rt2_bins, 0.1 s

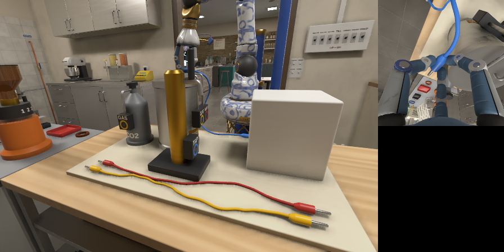R 366 -201 1085, 1 -14 -99, 100 7 0, 17, tips 0 -19 146, 15 8 145, -12 8 145. Base. Camera 1065 136 1114, -85 -41 -34, -42 91 -4

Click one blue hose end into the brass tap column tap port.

0 127 137 128 128 128 128 251 128 128 128 128 128 128 128 128 128 128 128 128
